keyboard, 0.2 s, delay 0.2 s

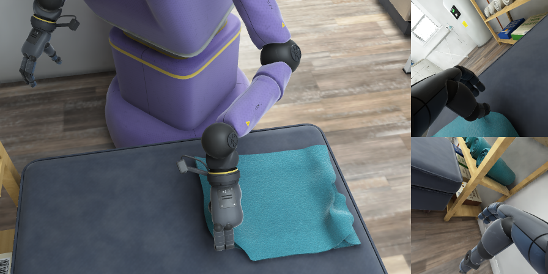R -442 824 922, 0 100 0, -57 0 -82, 83, tips 17 -11 104, 26 92 107, 7 92 107. L 34 831 426, 2 99 -13, -17 14 98, 26, tips 17 -20 105, 26 -61 107, 7 -61 107. Camera 1341, 0 77 64, 100 0 0

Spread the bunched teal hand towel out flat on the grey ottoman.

L> d7 f17 s1
